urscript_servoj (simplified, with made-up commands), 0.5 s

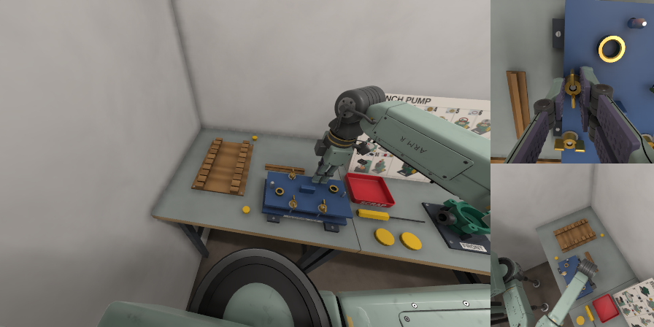R joints 87 109 -80 118 -68 90 119, 599 -172 99, 0 1 -100, -100 -5 0, 15. Torso joints 590. Base. Camera 234 13 519, 66 11 -74, 16 -99 0
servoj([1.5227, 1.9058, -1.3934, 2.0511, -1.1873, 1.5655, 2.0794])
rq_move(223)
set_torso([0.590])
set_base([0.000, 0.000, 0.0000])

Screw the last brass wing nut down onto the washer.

servoj([1.5221, 1.9112, -1.3938, 2.0532, -1.1886, 1.5641, 2.0920])
rq_move(197)
